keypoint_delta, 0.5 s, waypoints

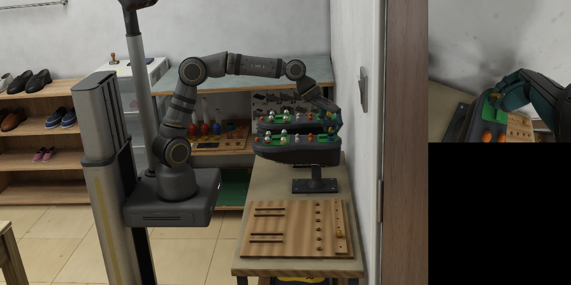R 301 597 1471, -1 100 1, 86 2 -51, 11, tips 12 27 104, 20 51 105, 5 50 105. Base. Camera 790, -4 38 92, 99 11 0

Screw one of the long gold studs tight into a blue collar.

R500500502521500506481499487t499499500i500501500m500500500 B500500500
